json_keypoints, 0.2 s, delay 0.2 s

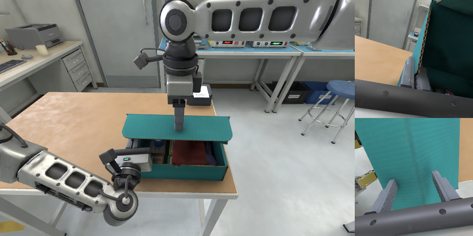R 424 -5 229, 0 1 -100, 100 -3 0, 67. L 458 130 131, 100 4 7, 4 -100 7, 2. Base. Head 0 40. Camera 125 0 473, 77 0 -64, 0 -100 0
{"right": {"points": [424.6, -6.3, 348.7, 380.7, -4.0, 228.9, 467.5, -6.4, 228.6]}, "left": {"points": [338.2, 125.3, 122.6, 458.2, 118.9, 131.5, 457.4, 141.3, 130.0]}, "base": [0.0, 0.0, 0.000], "head": [-0.001, 0.699]}

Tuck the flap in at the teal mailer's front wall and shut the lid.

{"right": {"points": [434.3, -6.9, 329.6, 389.0, -5.7, 209.7, 478.8, -8.1, 209.4]}, "left": {"points": [339.7, 124.8, 125.7, 459.9, 119.1, 133.0, 458.9, 142.2, 131.6]}, "base": [-0.1, 0.0, 0.000], "head": [-0.004, 0.699]}
